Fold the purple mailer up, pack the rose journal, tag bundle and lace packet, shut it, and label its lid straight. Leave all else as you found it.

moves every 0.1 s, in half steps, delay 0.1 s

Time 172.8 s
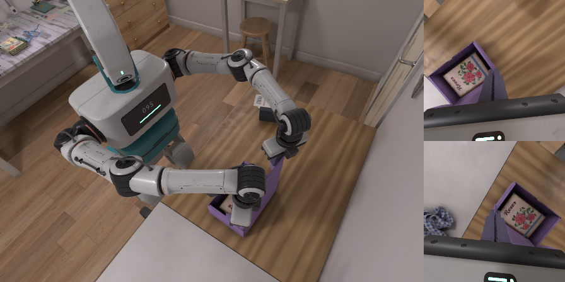C554 R498694319484599505526499597002e435634327 L535694366491598515588500548002e512634425

R501502514497534496500e482488481 L487502494495466497500
R499504516494532491500 L485504497493468493500
R495508517493530485500 L482508500488468490500
R494510520492528481500 L480510502483470487500
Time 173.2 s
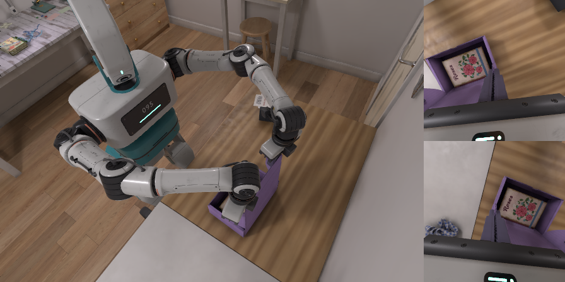C554 R498695321489599505547501588002e431632323 L532695365493599509575499566002e514633429

R492510520490528480500 L478510502483472485500
R492512520490528480500 L480512502483472485500
R491514516489522478500 L482514503480478483500
R489516514485514476500 L483516507480486480500
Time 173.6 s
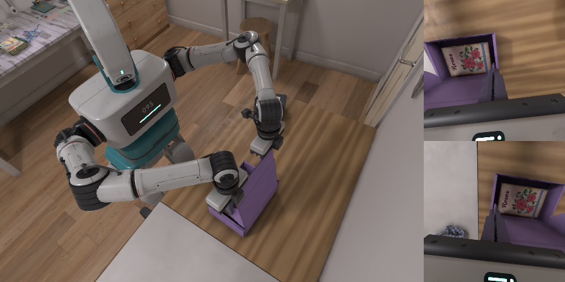C554 R495698326508600495565499576002e417624313 L527697366507600494558501582002e519629446

R486520513483506475500 L484520511481494475500
R484522513479500474500 L482522514480500473500e501486549
R482526512477496474500 L484524513480504471500
R482526512477494476500 L484526513482504471500
